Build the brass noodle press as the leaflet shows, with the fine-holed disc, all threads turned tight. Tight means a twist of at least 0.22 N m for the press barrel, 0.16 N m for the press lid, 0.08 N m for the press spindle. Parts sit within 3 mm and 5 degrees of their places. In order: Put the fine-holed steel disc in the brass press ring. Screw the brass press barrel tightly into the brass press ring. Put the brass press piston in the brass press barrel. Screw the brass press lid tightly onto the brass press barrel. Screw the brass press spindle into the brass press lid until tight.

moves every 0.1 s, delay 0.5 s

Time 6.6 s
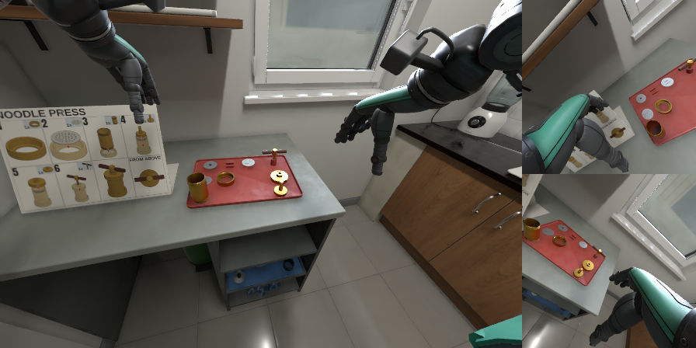C539 R552545323500600499480501598096t515488623i521606624m504606625r487607622l472604602e620543267 L442531344501600500521500402096t515512623i521394624m504394625r487393622l472396602e399527263

hold
B501500505
B505500517
B510500533
B515501548
B518501560
B521502568
B522502571
B521502570
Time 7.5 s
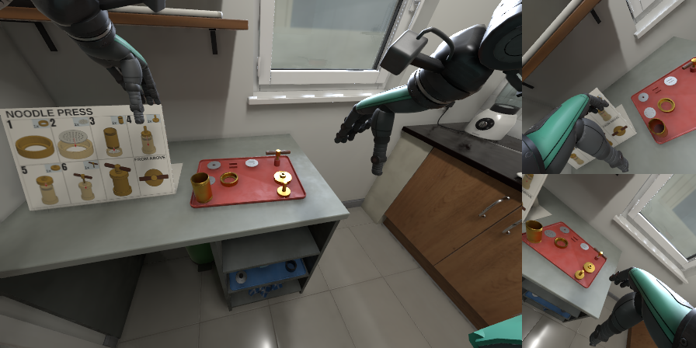C539 R552545323500600499480500598096t515488623i521606624m504606625r487607622l472604602e621543266 L442531344501600500521500402096t515512623i521394624m504394625r488393622l472396602e399528265

B519501564
B516501555
B512500542
B507500526
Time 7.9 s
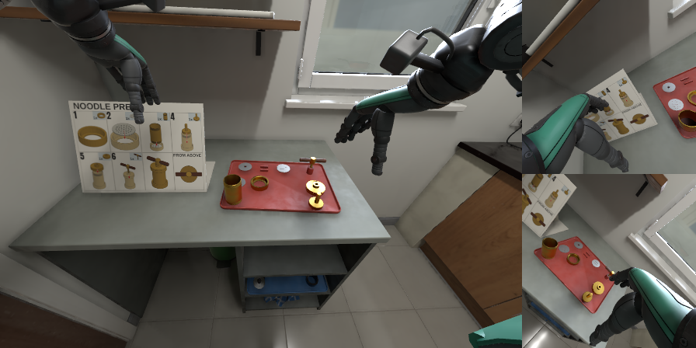C539 R552545323500600499480501598096t515488623i521606624m504606625r487607622l472604602e622543263 L442531344501600500521500402096t515512623i521394624m504394625r487393622l472396602e401527265

R501499498
hold
hold
L500499499
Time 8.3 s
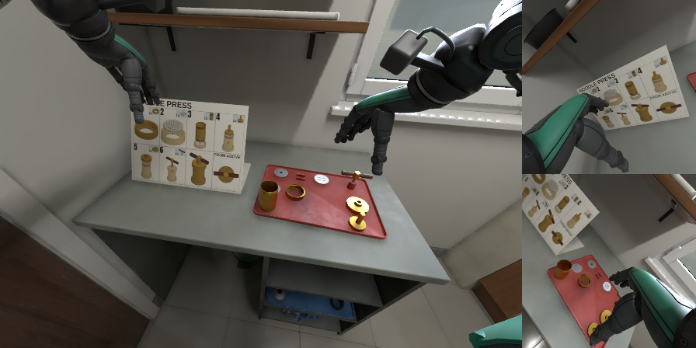C539 R552545323500600499480501598096t515488623i521606624m504606625r487607622l472604602e622543264 L442532344501600500521500402096t515512623i521394624m504394625r487393622l472396602e400527264

hold
hold
hold
hold
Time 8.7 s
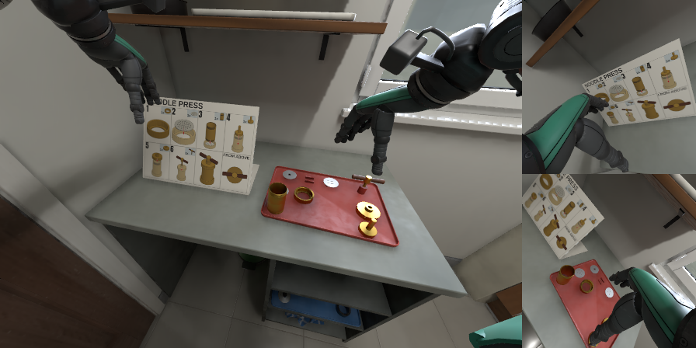C539 R552545323500600499480501598096t515488623i521606624m504606625r487607622l472604602e620543268 L442531344501600500521500402096t515512623i521394624m504394625r487393622l472396602e399528264

hold
Rr500497501
Ri501500500m501500500r500476499l501488505
Ri502500500m502500500r501442481l505457504
Ri502500500r502440455l507437480
Rr502462451l505450456
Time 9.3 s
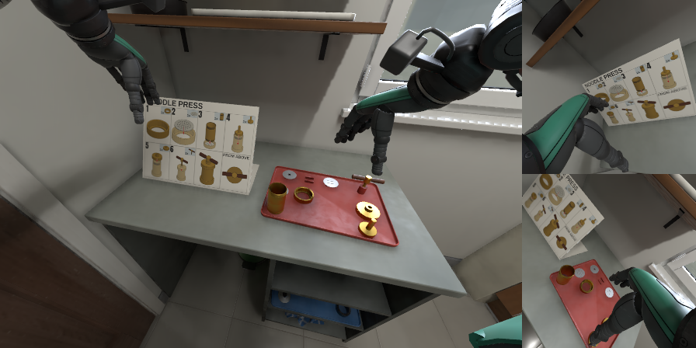C539 R552545323500600499480501598096t515488623i521606624m504606625r487607622l472604602e620543267 L442531344501600500521500402096t515512623i521394624m504394625r487393622l472396602e399527263

Rl503478458
Rr501499488
Rl500502493
R499500501t500503501i501493501m500496500r501501495l500501496
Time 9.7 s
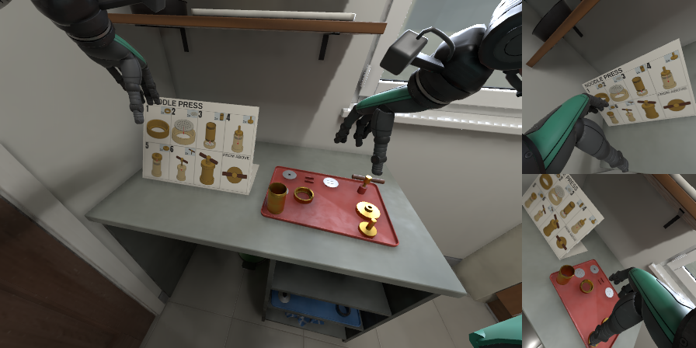C539 R552545323500600499480501598096t515488623i522605624m505606625r488562613l475575609e620543267 L442531344501600500521500402096t515512623i521394624m504394625r487393622l472396602e399527263

R495499506t500509501i501488501m500491500r500501496
R490502515500499500500t500511501i500486501m500488500
R482512526500498500500t500511500i500488500m500488500
R477523534500497500500t500512500i500489500m500488500
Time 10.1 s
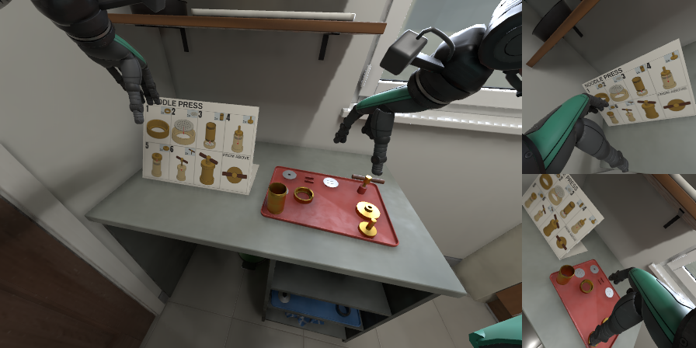C539 R552545323500600499480501598096t515488623i523606624m506606625r490539570l479538563e620543267 L442531344501600500521500402096t515512623i521394624m504394625r487393622l472396602e399527263

R474530537500496500500t500512500i500496500m500489500
R475534537501496501500t500507500i500496500m501495500
R475537536501496501500t500501500i500499500m501500500
R477539535501496500500t500511499i500493499m500495499r500500498l500500498
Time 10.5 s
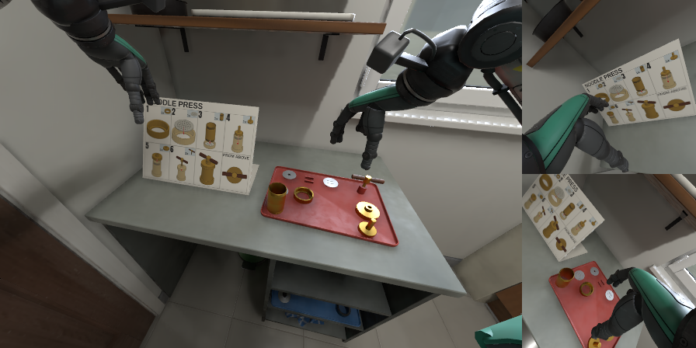C539 R549546327500600499479501598081t515498624i524592626m506596625r490540566l478539560e618545272 L442531344501600500521500402096t515512623i521394624m504394625r487393622l472396602e399528264

R478541533501496500500t500501500i500499500m500499500r500500499l500500499
R480544530502497501500i500501500m500498500r500500501
R482547526502497501500t500496500r500500501e485521503
R485548522501496500500i500501500
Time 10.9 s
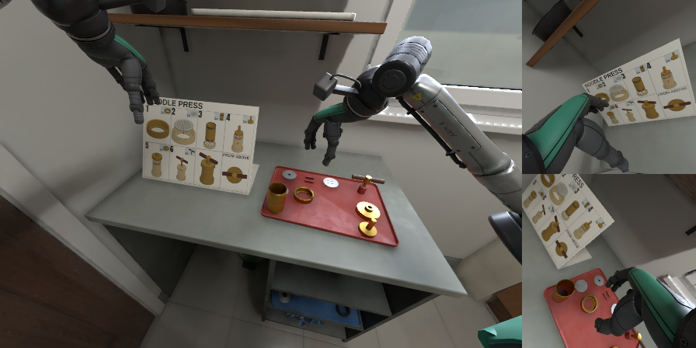C539 R539559342500600499473501596060t515509624i524584626m506585625r490540566l478539560e609552281 L442531344501600500521500402096t515512623i521394624m504394625r487393622l472396602e399527263

R489548516501496500500
R493543511
R497531505501499501500
R500518502
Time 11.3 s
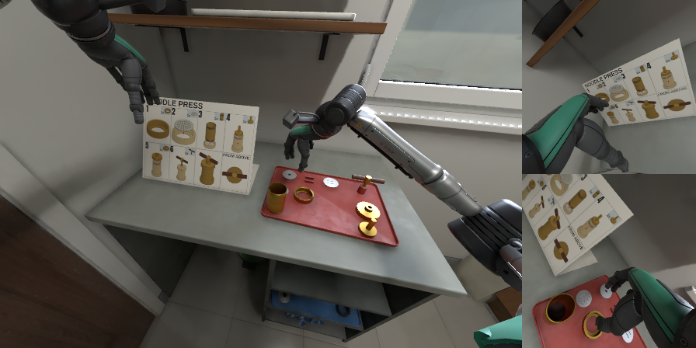C539 R530576356500600499468501595056t515511624i524582625m506583625r490540566l478539559e601559285 L442531344501600500521500402096t515512623i521394624m504394625r487393622l472396602e399527263

R501508500
R501502499500500500500
hold
hold
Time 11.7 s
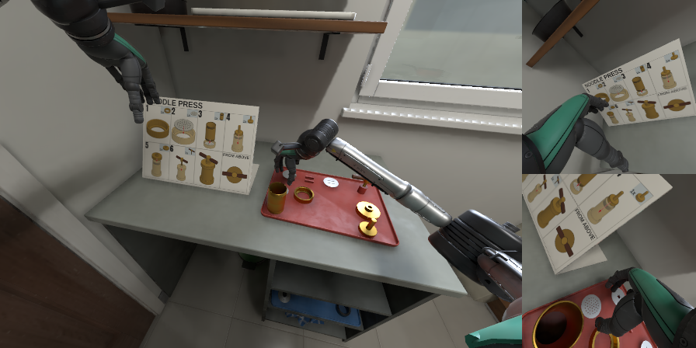C539 R525595362500600500464500593057t515511624i524583625m506583625r490540566l478539559e597566285 L442531344501600500521500402096t515512623i521394624m504394625r487393622l472396602e399527263

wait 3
R499506500
R499513500
R499520500
R499522500
R498519500
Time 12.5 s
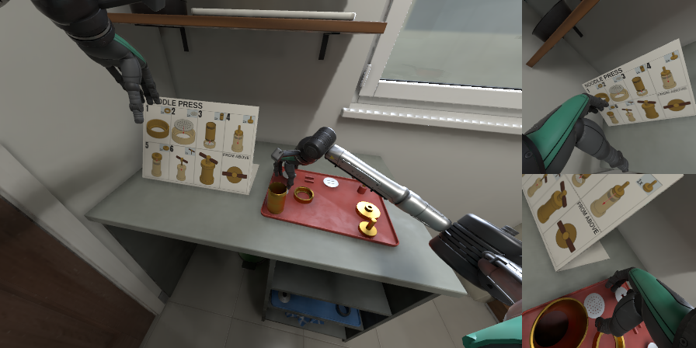C539 R525598362500600500463500593057t515511624i524583625m506583625r490540566l478539559e597568284 L442531344501600500521500402096t515512623i521394624m504394625r488393622l472396602e399527263

R499513499
hold
R500502500
R500502500
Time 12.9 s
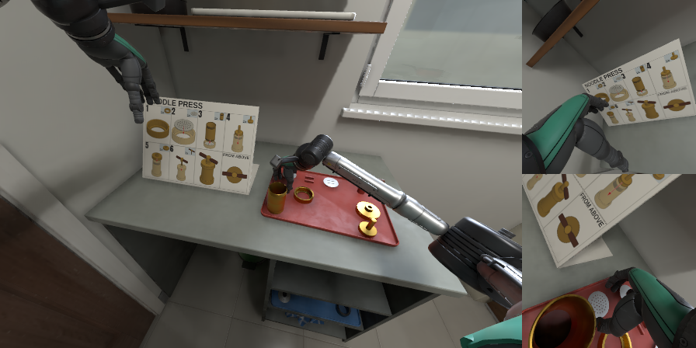C539 R525605362500600500463500593057t515511624i524583625m506583625r490540566l478539559e597569283 L442531344501600500521500402096t515512623i521394624m504394625r487393622l472396602e399527263

hold
hold
Rt500506500i500495500m500495500
hold
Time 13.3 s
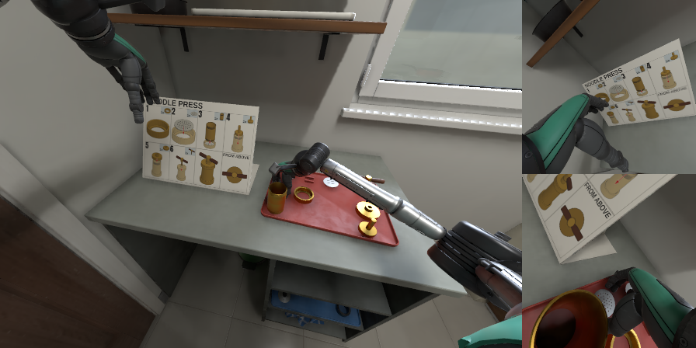C539 R525609362500600500463500593057t515511624i524583625m506583625r490540566l478539559e597571282 L442531344501600500521500402096t515512623i521394624m504394625r487393622l472396602e399527263

R500501500i500495500
R500501500t500505500i500495500m500495500
Rt500505500i500495500m500495500
Ri500495500
Rt500505500i500495500m500496500
Ri500495500m500495500
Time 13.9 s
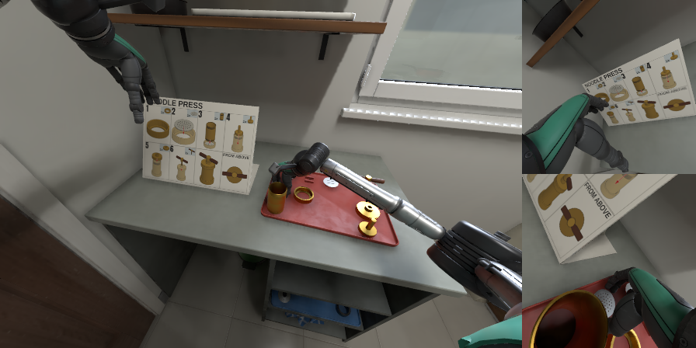C539 R525609362500600500463500593052t515512624i524579625m506579625r490540566l478539559e597571283 L442531344501600500521500402096t515512623i521394624m504394625r487393622l472396602e399527264

Rt500505500i500495500m500501500
Rt500505500i500494500m500501500
Rt500505500i500494500
R500501499t500501500i500499500m500499500
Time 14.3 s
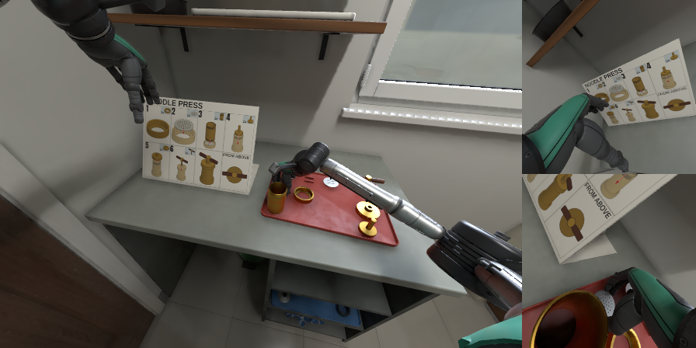C539 R525609362500600500463500593044t515515624i524574625m506574625r490540566l478539559e597571283 L442531344501600500521500402096t515512623i521394624m504394625r487393622l472396602e399527263

Rt501508499i499496499m500496499r500500499
Rt501515497i499492497m500493498r500500497l501501498
Rt502520496i498490497m500491497
Rr500500497l501501497
R501501500r500500497
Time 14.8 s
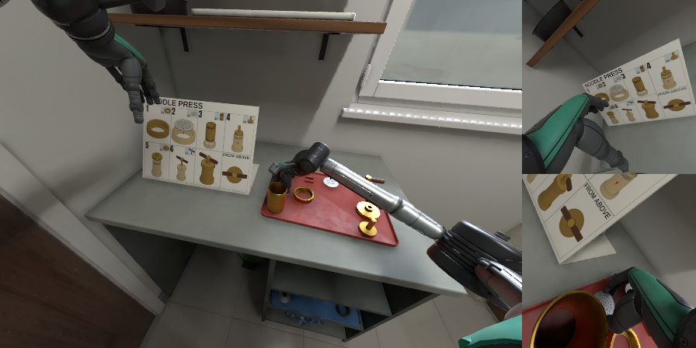C539 R524608362500600500463500593038t515518624i524569626m506574625r490540566l478539559e597571283 L442531344501600500521500402096t515512623i521394624m504394625r487393622l472396602e399527263

Rr500500497l500500498
Rr500500497l500500498
hold
Rr500501497l500501498
R500498500
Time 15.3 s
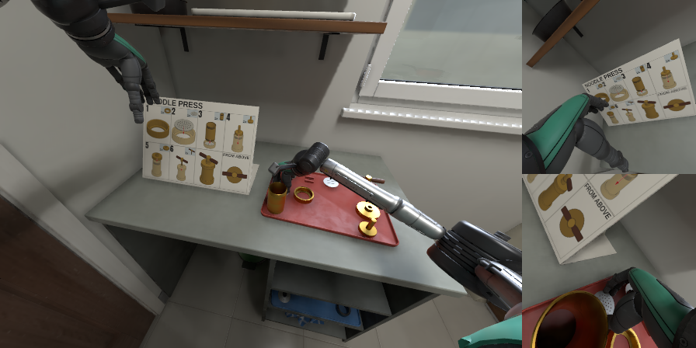C539 R524609362500600500463500593037t514519624i524569626m507573625r490540563l479540556e597571283 L442531344501600500521500402096t515512623i521394624m504394625r487393622l472396602e399527263

R500496500
R501491500t502516497i499491498m499493498r500501498l500501498
R502486499t502513497i499492498m499494498
R506482497
R513481494r499501499
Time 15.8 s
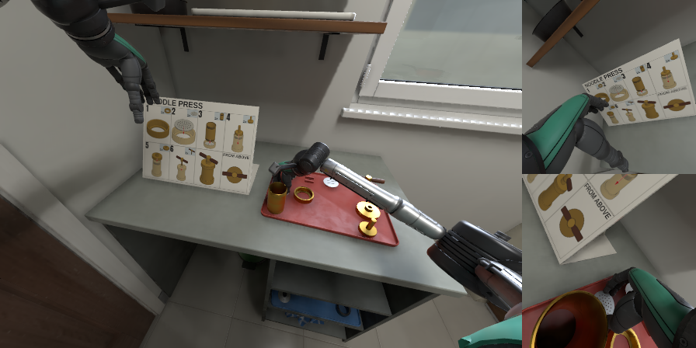C539 R525609362500600500463500593037t514519624i524569626m507573625r490541559l479541553e597571283 L442531344501600500521500402096t515512623i521394624m504394625r487393622l472396602e399527263

R523484491500501499500t502513498m500495499
R531488488
R534494487500501500500
R532500488t502514497r500501500
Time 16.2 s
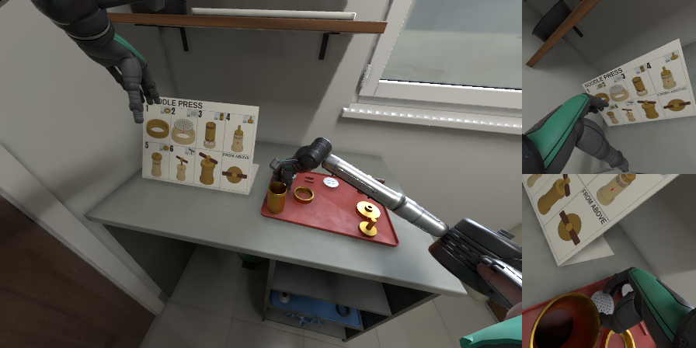C539 R525604362500600500463500593036t514519624i524569626m506572625r490542556l478542551e597569283 L442531344501600500521500402096t515512623i521394624m504394625r487393622l472396602e399527263

R523505490t502515497m500494498
R512507495
R505507498t502516497i499491498
hold
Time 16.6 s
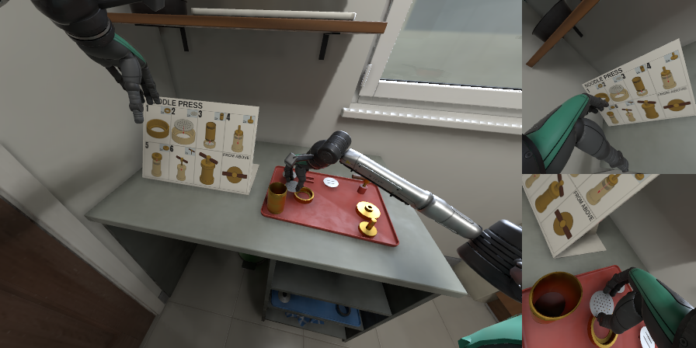C539 R535599358500600500464500593036t514519624i524569626m506572625r490542556l478542551e605565279 L442531344501600500521500402096t515512623i521394624m504394625r487393622l472396602e399527263

hold
hold
hold
hold
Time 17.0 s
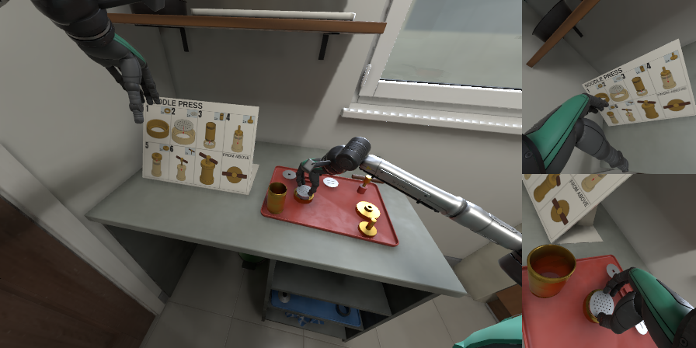C539 R544601354500600500465500594036t514519624i524569626m506572625r490543556l478542551e613561272 L442531344501600500521500402096t515512623i521394624m504394625r487393622l472396602e399527263

R500500501499500501500
R501502503498500504500
R502503504498500506500
R502503502
R501503501
R500503500
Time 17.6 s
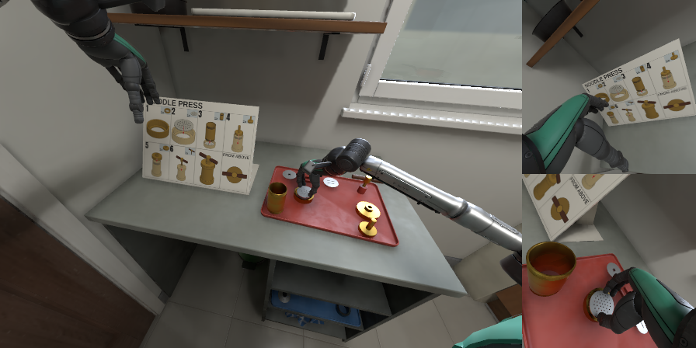C539 R544601354500600500465500594036t514519624i524569626m506572625r490543556l478542551e613561272 L442531344501600500521500402096t515512623i521394624m504394625r487393622l472396602e399527263

R499503499
hold
R500500500
hold
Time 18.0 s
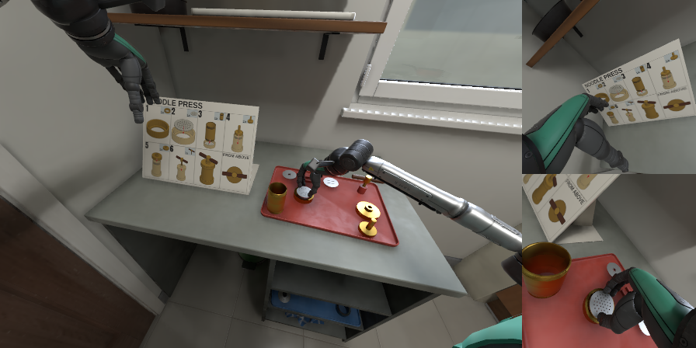C539 R544603355494600498465500594036t514519624i524569626m506572625r490543556l478542551e613561271 L442531344501600500521500402096t515512623i521394624m504394625r487393622l472396602e399527263

hold
R500500500500502501500t502514497i499493498m500495498
R500500500499503500500t501503500i500503500m500504500r500498502l500499501
Rt501489501i500517501m500516501r500499504l501499504
Rt501481500i501523500m500521500r500499506l501498505
R500497499500499500500t500481500i500519499r500499505l500499503
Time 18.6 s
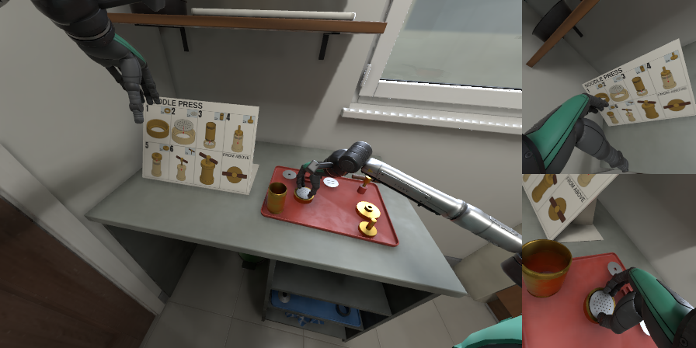C539 R544604355494600498465500594036t514519624i524569626m506572625r490543556l478542551e613561271 L442531344501600500521500402096t515512623i521394624m504394625r487393622l472396602e399527263

R500494499501498500500l500500502
R499487499m500502500r500500502l500500502
R497480498500500500500r500500502
R489469494500503499500r500500502l500500502
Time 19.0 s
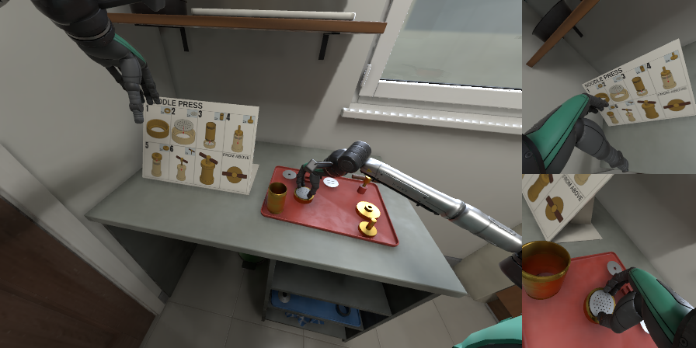C539 R544604356494600497467501595041t515519625i524574626m506577625r490542558l478541553e613562271 L442531344501600500521500402096t515512623i521394624m504394625r487393622l472396602e399527263

R478462488500506498500r500500502
R467464481500507497500l500500501
R459471477500507497500r500499501
R457480477501506498500l501499501
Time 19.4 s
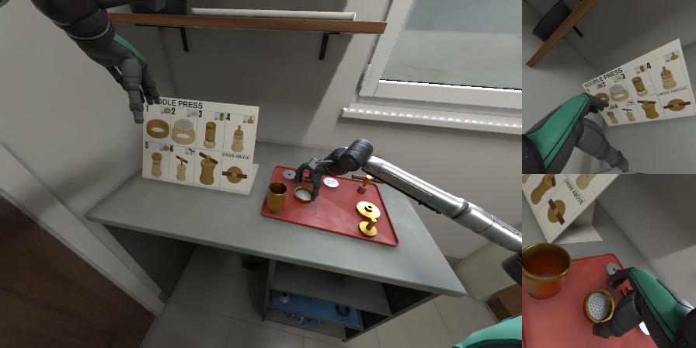C539 R544601355494600498466500594078t515500625i524593625m506593625r490541563l478540557e613561271 L442531344501600500521500402096t515512623i521394624m504394625r487393622l472396602e399527263

R460487478501505498500e470511522
R471495484500504499500
R483501490
R493502496
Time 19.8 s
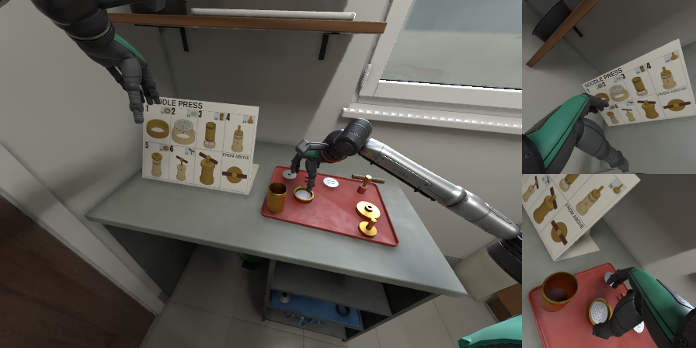C539 R536587351497600498472501596078t515500625i524593625m506593625r490541565l478540559e609560277 L442531344501600500521500402096t515512623i521394624m504394625r487393622l472396602e399527263

hold
R500500500
hold
hold
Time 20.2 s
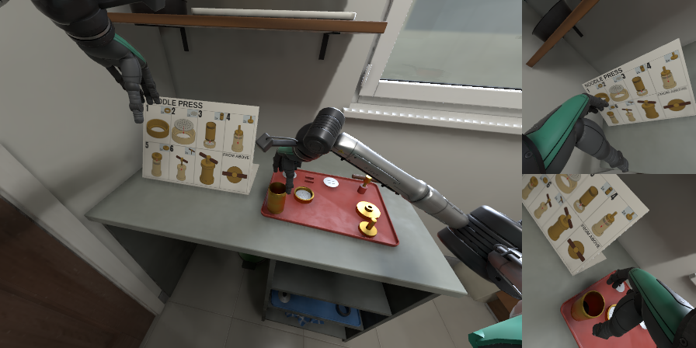C539 R520581342499600500480500598078t515500625i524593625m506593625r490540566l479539559e598564285 L442531344501600500521500402096t515512623i521394624m504394625r487393622l472396602e399527263

R501507500t500504500i500494500m500495500
R501515500500500499500
R500523500t500504500i500494500m500495500
R500526500t500504500i500494500m500495500
R500521500t500504500i500494500m500495500
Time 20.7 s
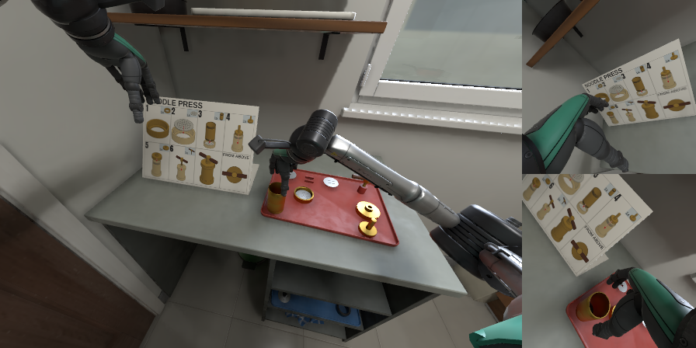C539 R518582341499600500481500598078t515500625i524593625m506593625r490540566l479539559e597564286 L442531344501600500521500402096t515512623i521394624m504394625r487393622l472396602e399527263

R500514499t500504500i500494500m500495500
Rt500504500i500495500m500495500
R500501500t500504500i500495500m500495500
Rt500504500i500500501m500495500
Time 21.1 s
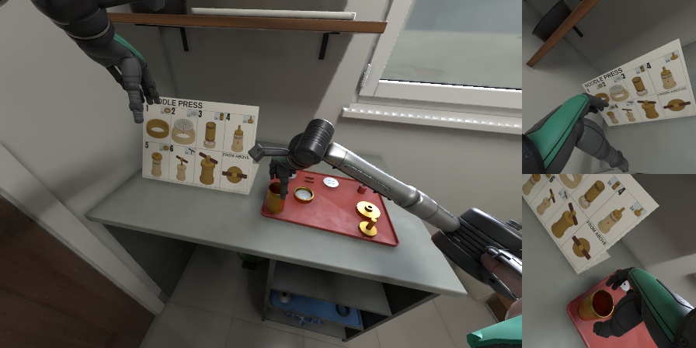C539 R518587341500600499480501598069t515503625i524587625m506589625r490540566l479539559e598566285 L442531344501600500521500402096t515512623i521394624m504394625r487393622l472396602e399527263

R500500500t500504500i500501500m500495500
Rt500504500m500495500
Rt500501500i500499500m500499500
Rt501515498i499491499m500493498r500501499l500500499
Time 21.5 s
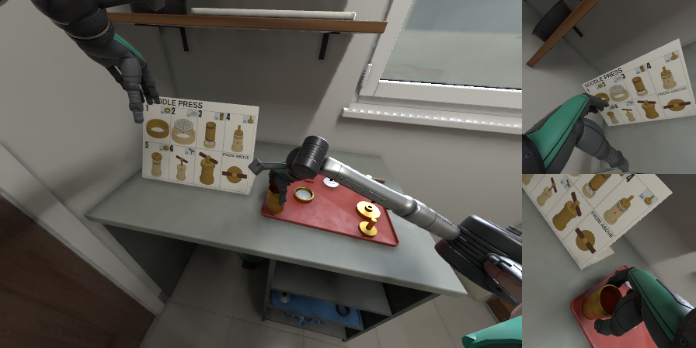C539 R518594341500600499480501598058t515508625i524580625m506582625r490540566l479539559e599567283 L442531344501600500521500402096t515512623i521394624m504394625r487393622l472396602e399527263

Rt502531494i498484498m500487496r500500497l500500497
Rt503540489i498480496m500481494
Rr500500497l501501497
Rt503540488i498478495m500479493r500500497l501501498
Rr500500497l501501498
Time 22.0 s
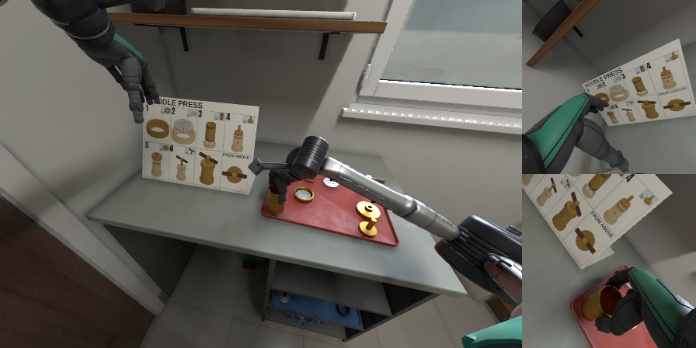C539 R518594341500600500480500598053t515511625i524580625m506578626r490540566l479539559e599567283 L442531344501600500521500402096t515512623i521394624m504394625r487393622l472396602e399527263

R500498500r500500497l500500498
R501492500
R503485501r500501497l500500498
R514477507501500500500
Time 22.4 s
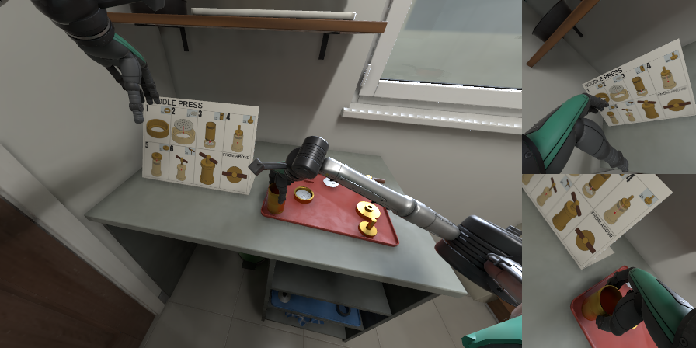C539 R518594341500600499480500598048t515514624i524577625m506577625r490540563l479539556e599567283 L442531344501600500521500402096t515512623i521394624m504394625r487393622l472396602e399527263

R527474513
R538479519r500501498l500501499
R543488521
R542496521e520491484
